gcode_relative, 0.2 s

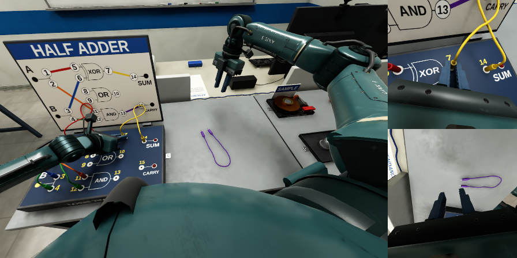R 532 -327 201, -3 19 -98, -97 -25 -2, 31. L 539 117 66, 57 -46 -68, -64 -77 -1, 11. Base. Head -22 50. Camera 99 -29 535, 60 -24 -76, -38 -93 0

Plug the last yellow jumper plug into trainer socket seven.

T2 G91 G1 X-0.1 Y0.0 Z-3.0 A0.0 B0.0 C0.0 S0.0
